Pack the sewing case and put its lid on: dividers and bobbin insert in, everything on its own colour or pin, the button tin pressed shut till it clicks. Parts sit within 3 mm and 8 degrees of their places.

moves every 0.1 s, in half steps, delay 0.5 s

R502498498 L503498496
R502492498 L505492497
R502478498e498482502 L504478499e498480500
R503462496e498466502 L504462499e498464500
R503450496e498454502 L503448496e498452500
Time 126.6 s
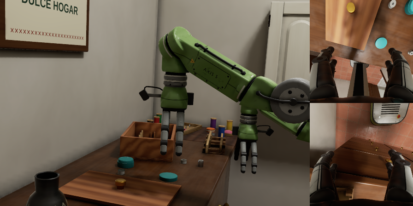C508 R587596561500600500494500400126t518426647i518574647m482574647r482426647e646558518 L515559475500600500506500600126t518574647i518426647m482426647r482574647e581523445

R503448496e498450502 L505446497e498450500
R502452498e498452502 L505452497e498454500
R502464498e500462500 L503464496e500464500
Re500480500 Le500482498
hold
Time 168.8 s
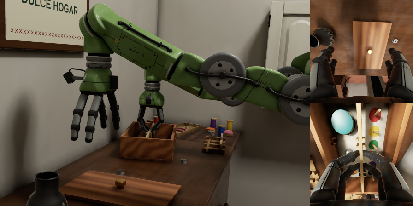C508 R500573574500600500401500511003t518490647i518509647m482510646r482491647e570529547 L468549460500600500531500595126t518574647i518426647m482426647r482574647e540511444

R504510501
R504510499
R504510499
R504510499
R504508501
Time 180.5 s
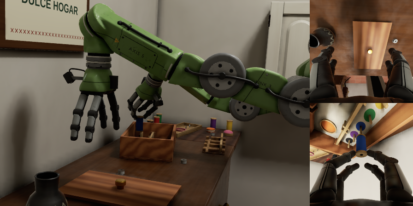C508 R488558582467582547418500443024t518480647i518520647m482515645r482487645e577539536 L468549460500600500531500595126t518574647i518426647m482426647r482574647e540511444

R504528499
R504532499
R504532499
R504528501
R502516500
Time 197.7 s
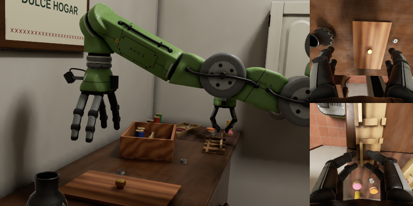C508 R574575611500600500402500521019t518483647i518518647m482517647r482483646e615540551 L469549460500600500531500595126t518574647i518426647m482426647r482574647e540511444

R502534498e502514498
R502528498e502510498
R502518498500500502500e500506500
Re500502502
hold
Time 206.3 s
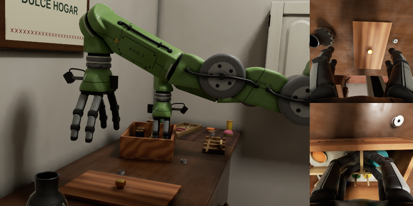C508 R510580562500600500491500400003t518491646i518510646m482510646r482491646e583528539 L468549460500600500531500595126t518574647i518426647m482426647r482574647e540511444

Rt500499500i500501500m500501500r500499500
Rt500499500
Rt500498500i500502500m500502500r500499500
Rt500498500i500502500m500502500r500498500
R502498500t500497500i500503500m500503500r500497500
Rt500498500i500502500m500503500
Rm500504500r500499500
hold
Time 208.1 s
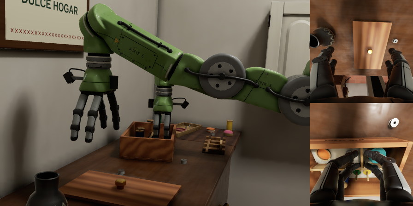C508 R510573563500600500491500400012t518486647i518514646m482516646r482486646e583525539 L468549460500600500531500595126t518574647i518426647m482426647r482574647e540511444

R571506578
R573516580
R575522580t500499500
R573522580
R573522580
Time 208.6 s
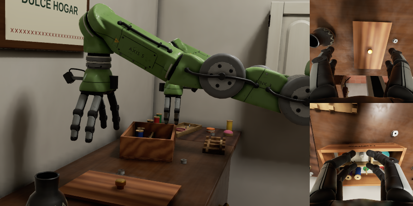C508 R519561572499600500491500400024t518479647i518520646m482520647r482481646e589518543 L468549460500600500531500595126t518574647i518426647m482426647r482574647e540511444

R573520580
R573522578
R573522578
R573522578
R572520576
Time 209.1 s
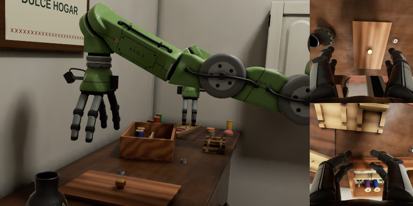C508 R539566595500600500491500400044t518470647i518530646m482529647r482470646e598521549 L468549460500600500531500595126t518574647i518426647m482426647r482574647e540511444

R568520571
R554516557
R540510542
R523504522
hold
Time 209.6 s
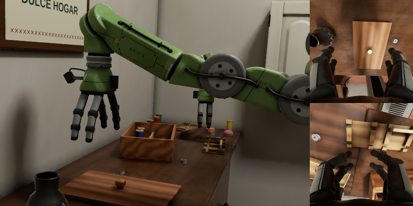C508 R557572616500600499491499400044t518470647i518530646m482530647r482470646e605523557 L468549460500600500531500595126t518574647i518426647m482426647r482574647e540511444

hold
hold
hold
hold
hold
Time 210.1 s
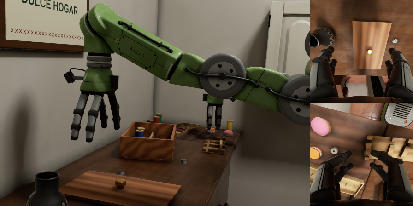C508 R567575628500600499491499400044t518470647i518530646m482530647r482470646e609524563 L469549461500600500531500595126t518574647i518426647m482426647r482574647e540511444

hold
R501498496
hold
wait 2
B500498500
B502491500
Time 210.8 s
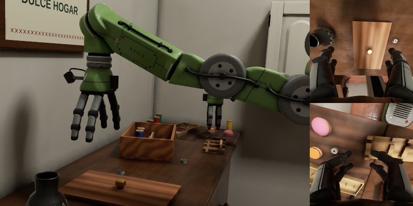C508 R567575627500600500491500400044t518470647i518530646m482530647r482470646e609524563 L469549460500600500531500595126t518574647i518426647m482426647r482574647e540511444

B505479500
B508465500
B511455500
B513448500
B514446500
B513448500
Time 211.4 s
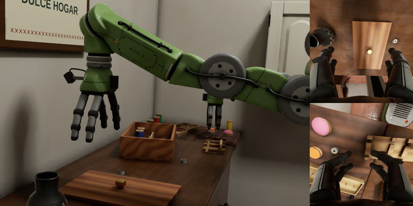C508 R567575628500600500491500400044t518470647i518530646m482530647r482470646e609524564 L469549461500600500531500595126t518574647i518426647m482426647r482574647e540511445

B511454501
B508464501
B506476501
hold
R501494490
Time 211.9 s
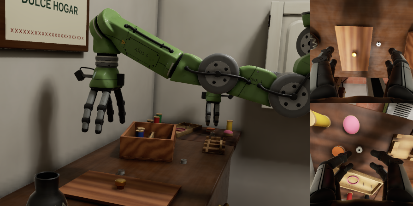C508 R569575652500600500491500400044t518470647i518530646m482530647r482470646e611524588 L470549486500600500531500595126t518574647i518426647m482426647r482574647e542511468

hold
hold
hold
hold
hold
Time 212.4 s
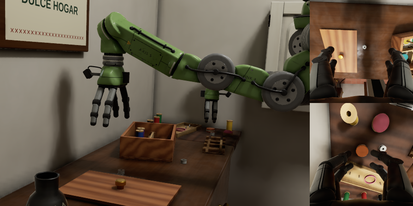C508 R570575669500600500491500400044t518470647i518530646m482530647r482470646e612524603 L472549502500600500530500595126t518574647i518426647m482426647r482574647e543511484

hold
hold
hold
R503498492
R505504495
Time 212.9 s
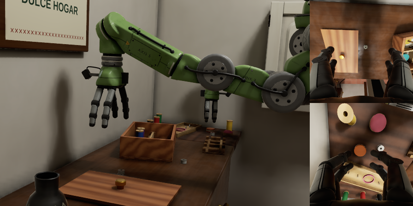C508 R570575667500600500491500400044t518470647i518530646m482530647r482470646e612524603 L471549500500600500530500595126t518574647i518426647m482426647r482574647e543511484

R505518497
R504528499
R502522498
L502498498
hold
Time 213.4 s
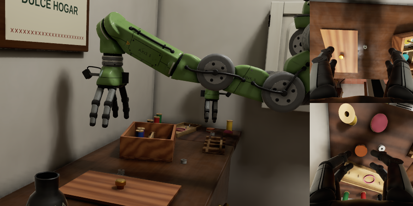C508 R570575667500600500491500400044t518470647i518530646m482530647r482470646e612524603 L471549500500600500530500595126t518574647i518426647m482426647r482574647e543511484

R503498496
R503500496
R506510499
R510520500
R508524499502502500500
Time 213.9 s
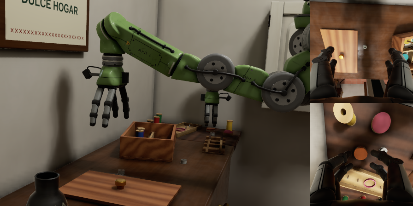C508 R570580667500600500491500400044t518470647i518530646m482530647r482470646e612527603 L471549501500600500530500595126t518574647i518426647m482426647r482574647e543511484

R504522499
R502520498
R502518498
hold
R502502498
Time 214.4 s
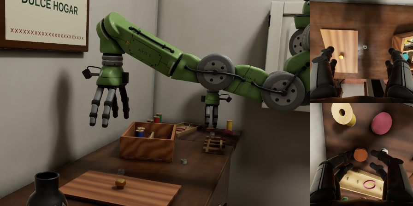C508 R571582667500600500491500400044t518470647i518530646m482530647r482470646e613528603 L471549501500600500530500595126t518574647i518426647m482426647r482574647e543511484

hold
Rt500503500i500497500m500497500r500502500
Rt500508500i500492500m500491500r500508500
Rt500506500i500495500m500495500r500505500
Rt500504499i500494499m500493498r500507499
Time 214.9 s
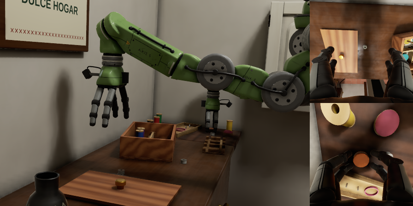C508 R572587667500600500490500400044t518470647i518530646m482530647r482470646e613531602 L471549501500600500530500595126t518574647i518426647m482426647r482574647e543511484

Rt500502500i500498500m500498500r500501500
Rt500505500i500496500m500495500r500504500
Rt500504501i500496501r500504501
Rt500503500i500496500
Rt500502499i500496499m500496499r500503499
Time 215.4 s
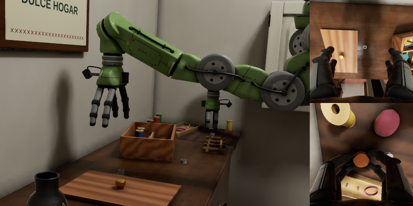C508 R572587667500600501490501400032t518477647i518524646m482524647r482476646e613531602 L471549501500600500530500595126t518574647i518426647m482426647r482574647e543511484

Rt500506498i500492497m500490497r500508497
R501494496t500506498i500492497r500508497
R501478496m500491497
R497458491i500495498m500493497
R487442480i500496499m500494498r500505499
R475438464t500504499i500498500r500504499
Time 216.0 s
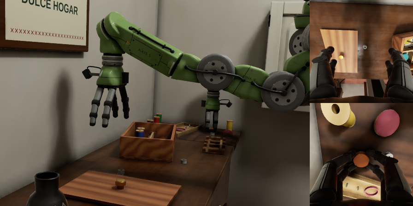C508 R572587667500600501490501400022t518481647i518519646m482519647r482480647e613531602 L471549501500600500530500595126t518574647i518426647m482426647r482574647e543511484

R462448446504500499500i500497499
R450462430508500499500i500496499
R440474418508500499500r500505498
R434480413508500499500r500504499
R433482411508500499500t499503499i500497499m500495498
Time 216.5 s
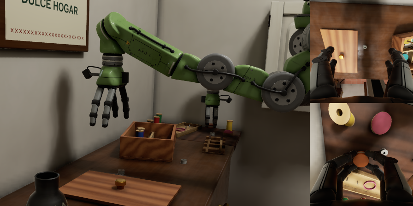C508 R570580666500600501490501400018t519482646i518516645m482517646r482482646e613528601 L471549501500600500530500595126t518574647i518426647m482426647r482574647e543511484

R433482411508500499500r500503499
R434482413506498499500i500498500m500496499e475492466
R434484413506498499500t500502499e468490469
R434484413506500499500i500499499m500497499r500502499e466490471
R433482411508500499500i500498499m500496498e462492470
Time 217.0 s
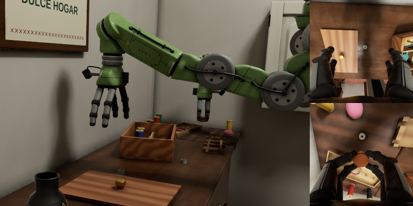C508 R557571649500600507490507401018t519483646i518517646m482517646r482482646e610527591 L471549501500600500530500595126t518574647i518426647m482426647r482574647e543511484

R433480411508500501500e458490469
R435482411508500501500t499504499i500495499m500493498r500505499e456488471
R436486413508500499500t499506498i500493498m500491497r500507498e452488470
R438488418508500499500t499507497i500492497m500490496r500509497e450488468
R448500429508500501500m501491497r501508498e456494471
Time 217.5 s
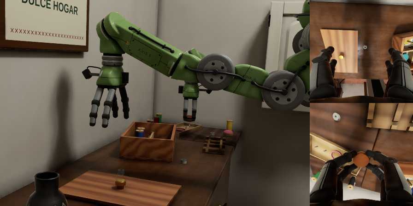C508 R539567627502599515491515402019t519482646i518518646m482517646r482482646e604526582 L471549501500600500530500595126t518574647i518426647m482426647r482574647e543511484

R458510443508500501500t500505498i501494498m501492497r501506498e467500475
R470526457r501507498
R477536466
R485546478t499506498i501493498m501491497r501508497
R490552484i501493498r501508497
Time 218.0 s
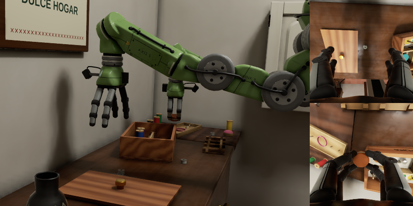C508 R522563605503597523491523403018t519483646i518517645m482517646r482482646e593523574 L471549500500600500530500595126t518574647i518426647m482426647r482574647e543511484

R495548491i501493498m501491497
R501540496i501493498m501490497r501507498
R502524500
R504508501
hold
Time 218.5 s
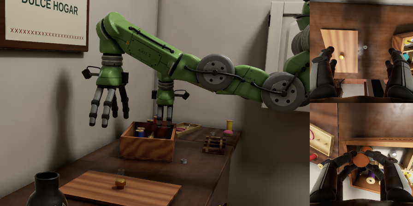C508 R513570594503596526491527404017t519483646i518517645m482517646r482482646e587526569 L471549500500600500530500595126t518574647i518426647m482426647r482574647e543511484

Ri501494498m501491497r501507498
Ri501494498m501492497r501506498
Rt499505498i501495498m501492497r501506498
Ri501495498m501492497r501506498
R502500502t499503499i501498499m501495498r501503499
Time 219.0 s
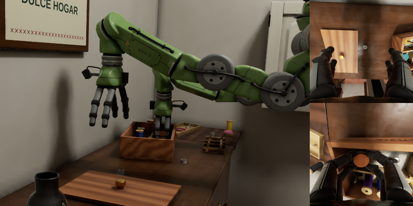C508 R512579593503596526491526404018t519483646i518517645m482517646r482482646e587531568 L471549500500600500530500595126t518574647i518426647m482426647r482574647e543511484

Ri501498500m501495498r501503499
Rt500504499i501497499m501494498r501504499
Ri501496499m501493498r501505499
Ri501495499m501493498r501505499
R504500501i501496499m501493498r501504499
R506506503i501497499m501494498r501504499
R506510503t499503499i501498499m501495498r501503499
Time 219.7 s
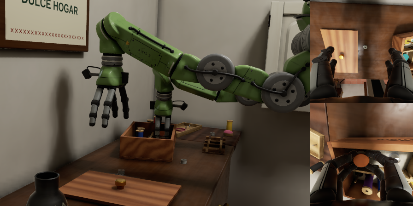C508 R512579593503596526491526404019t518483646i518517646m482517646r482482646e587531569 L471549500500600500530500595126t518574647i518426647m482426647r482574647e543511484

R504512503i501498499m501496498r501502499
R502512500t499502499i501498499m501496498r501502499
R502512500i501498500m501495498r501502499
R504508499t500503498i501497499m501494498r501503499
R504504501t500505498i501496499m501493498r501505498
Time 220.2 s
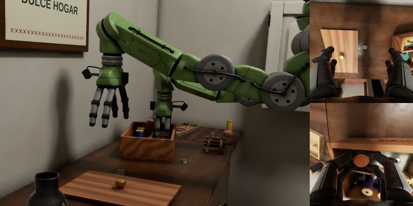C508 R513580593503596526491526404018t519483646i518517646m482517646r482482646e587531569 L471549500500600500530500595126t518574647i518426647m482426647r482574647e543511484

Rt500506498i501495498m501492497r501506498
Rt499506498i501493498m501491497r501507498
Rt499506498i501493498m501490497r501507498
Rt500503499i501497499m501495498r501504499
Rt501500500i500501500m500501500r500499500
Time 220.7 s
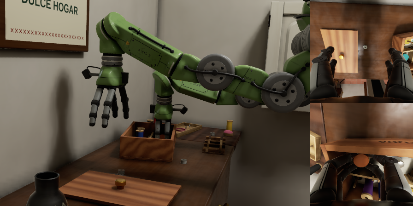C508 R513583593503596526491526404019t519482646i518517646m482517646r482482646e587533569 L471549500500600500530500595126t518574647i518426647m482426647r482574647e543511484

Rt500499500
Rt500498500i500502500m500502500r500498500
Rt499497500i500502500m500502500r500498500
Rt500497500i500503500m500503500r500497500
Rt500494500i500508500m500508500r500494500
Rt500494501i500508501m500510501r500494501
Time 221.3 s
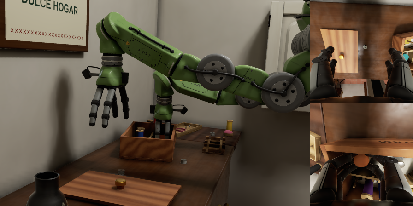C508 R512583594503596526491526404019t519482646i518518646m482518646r482482646e587533569 L471549500500600500530500595126t518574647i518426647m482426647r482574647e543511484

Ri500508501m500510501
Ri500503501m500505501
Rm500500501
Rm500498500
hold
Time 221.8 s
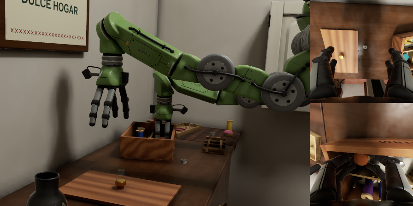C508 R513583594503596526491526404030t519477646i518523645m482522645r482477646e587533569 L471549500500600500530500595126t518574647i518426647m482426647r482574647e543511484

hold
R502476498 L513486506500498500500
R504452501r500499500e494490501 L524478516500494500500t500497500i500503500m500503500r500497500e513478506
R505430505e491492503 L542484531500484500500t500492500i500509500m500509500r500491500e530484513
R510424512e489494504 L560502545500472500500t500488500i500512500m500512500r500488500e542502516
R517428523497498504500e487492506 L574516558500462500500t500489500i500511500m500511500r500489500e552514520
R523438536496498512500 L579520565500460500500t500492500i500511500m500511500r500489500e556516521
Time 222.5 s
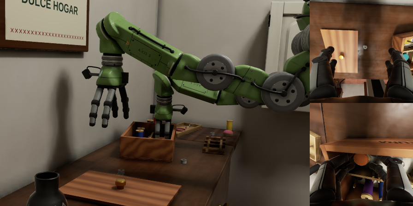C508 R513583594503596526491526404038t519474647i518527647m482527646r482474647e587533569 L471549500500600500530500595126t518574647i518426647m482426647r482574647e543511484

R536452556492498523500 L583520567500460498500t500494500i500511500m500511500r500489500e556516521
R547460574489496531500e529514521 L585520567500460498500t500495500i500511500m500511500r500489500e552522520
R556466587489496535500 L585522565500460498500t500495500i500511500m500511500r500489500
R558466596488496539500 L585520567500460498500t500493500i500511500m500511500r500489500
R560468598488496539500 L583520565500460498500t500492500i500511500m500511500r500489500
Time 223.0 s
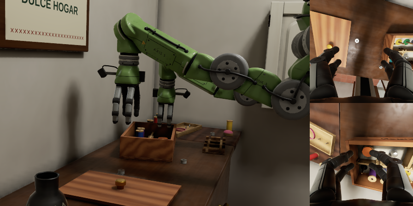C508 R514566596500597525491525404038t519474647i518527647m482527646r482473647e586531570 L484549511499600500509500600106t518561647i518439647m482439647r482561647e553510487

R560468596490494537500 L581522565500460498500t500491500i500512500m500512500r500488500
R557470592491496535500 L581522565500460498500t500491500i500512500m500512500r500488500
R552472585491496533500 L582522563500460498500t500491500i500512500m500512500r500488500
R542478567492496527500 L582522563500460498500t500491500i500512500m500512500r500488500
R532484545495498519500 L582522563500460498500t500489500i500513500m500513500r500487500
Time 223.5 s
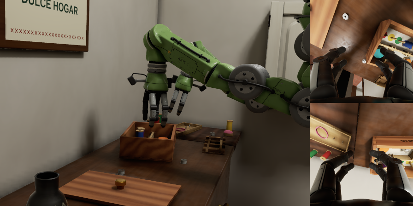C508 R526556617471594515489513401038t519474647i518527647m482527646r482473647e601539579 L505554528499600500474500596080t518551647i518456647m482456647r482544647e567517491

R515490522499500510500 L582520563500460498500t500488500i500511500m500511500r500489500
R505494505499500504500 L580520561502460500500t500487500i500506500m500506500r500494500
L580520561502460500500t500487500i500504500m500504500r500496500
L582520561502460498500t500496499i500506498m500506498r500493498
L582520563500460498500t500490496i500518493m500518493r500482493e524506526
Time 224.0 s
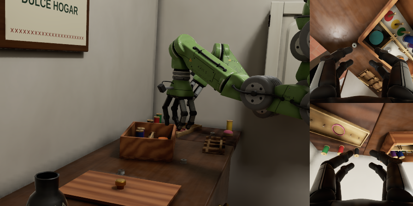C508 R538550638445583506491501400038t519474647i518527647m482527646r482473647e612545589 L525560545500600500441500581048t518537647i518473647m482473647r482527647e578525496

L582520563500460498500t500498500i500501500m500501500r500499500e524502526
L582520563502460500500t500492498i500507498m500507498r500493498e524502528
L580520561502460500500t500503502i500491503m500491503r500510503e524504528
L566516548502464500500t500501501r500507502e518502525
L549514536502470498500e513504518
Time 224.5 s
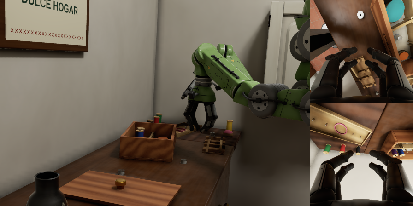C508 R538549640443582505491500400038t519474647i518527647m482527646r482473647e614546591 L546565562500600500417500555021t518521646i518484646m482484646r482516646e586530501

L531522521502482498500
L519528511
L510522503
hold
R502498498
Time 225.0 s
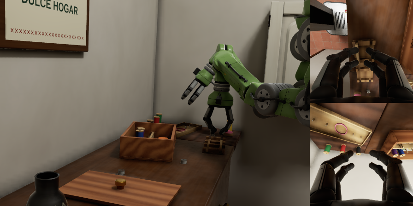C508 R539549640443582505491500400038t519474647i518527647m482527646r482473647e614546591 L565570577499600499403500525017t518518646i518485646m482485646r482516646e592530508

hold
hold
hold
R501498494 L501498496
L499498494
R501498494
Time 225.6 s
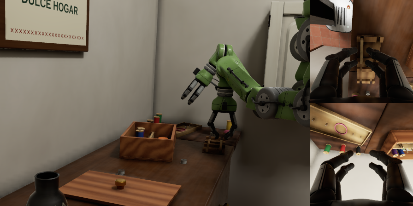C508 R538549640443582505491500400038t519474647i518527647m482527646r482473647e614546591 L568575580500600500402500520019t518518647i518483646m482483646r482517647e593533510

R501498496
hold
hold
L502510500
L504522503
L504526503
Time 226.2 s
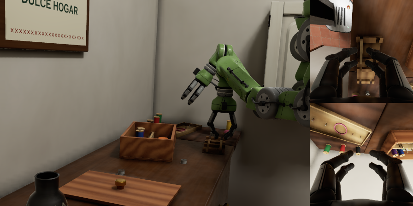C508 R538549640443582505491500400038t519474647i518527647m482527646r482473647e614546591 L568575579500600500402500520019t518518647i518483646m482483646r482517647e593533509

L502522498
L500520498
L501518496
L503512496
hold
hold
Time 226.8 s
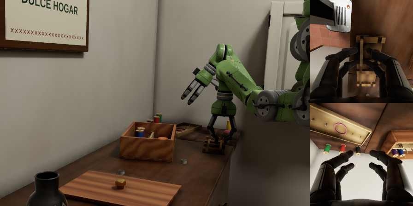C508 R538549640443582505491500400038t519474647i518527647m482527646r482473647e614546591 L568579580500600500402500520019t518518647i518483646m482483646r482517647e593536510

Lt500497500i500502500m500502500r500497500
Lt500495500i500504500m500504500r500495500
Lt500495500r500495500
Lt500495500i500504500m500504500r500495500
Lt500495500i500504500m500504500r500495500
Lt500495500i500504500m500504500r500495500
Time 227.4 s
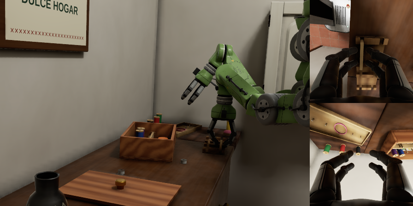C508 R538549640443582505491500400038t519474647i518527647m482527646r482473647e614546591 L568582580500600500402500520019t518518647i518483646m482483646r482517647e593538509

Lt500495500i500504500m500504500r500495500
Lt500498499i500503499m500503499r500496498
Lt500494497i500510496m500510496r500490495
Lt500490494i500516492m500516492r500485492
L500496498t500489494i500516492m500516492r500484492
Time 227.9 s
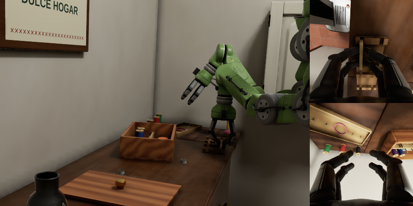C508 R538549640443582505491500400038t519474647i518527647m482527646r482473647e614546591 L568582580500600500402500520006t518510647i518488646m482488646r482511647e593538509

L498476498
L496458497
L488454498500508500500
L478464499500518500500
L464470499500528500500
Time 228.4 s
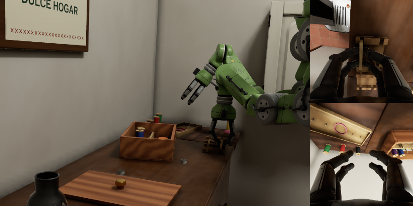C508 R538549640443582505491500400038t519474647i518527647m482527646r482473647e614546591 L568582580500600500402500520003t518509646i518490646m482490646r482509646e593538509

L456476499500534500500
L449476500500538500500
L447478500500540500500
L447478500500540502500
L447478500500540502500
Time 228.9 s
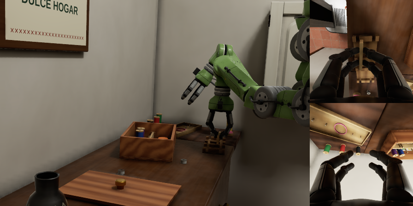C508 R538549640443582505491500400038t519474647i518527647m482527646r482473647e614546591 L565574580500600500404500528003t518509646i518490646m482490646r482509646e592533511

L447476500502540502500
L445476500502538500500
L447478500500538500500
L447478500500538500500
L447478500502540502500
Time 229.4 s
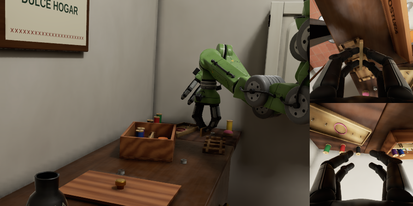C508 R538549640443582505491500400038t519474647i518527647m482527646r482473647e614546591 L551568581500600500419500559003t518509646i518490646m482490646r482509646e586525514

L447476500502540502500
L448476498502538500500e466474513
L450476498502538500500e465482515
Re497500504 L454482499502538502500e467490515
L460486500500540502500e472486512
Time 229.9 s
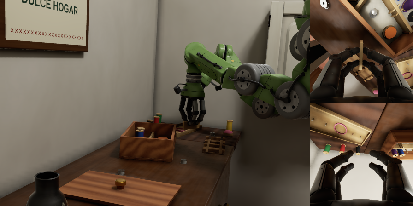C508 R538549640443582505491500400038t519474647i518527647m482527646r482473647e614546591 L537563582501600500444501583003t518509646i518490646m482490646r482509646e578517518

Re500496500 L466490499500540502500e476492513
L474494498502538500500e479492507
L478498497502536500500e483492504
L480500497502532502500e485490504
Re498498502 L472512498500520502500e480498509
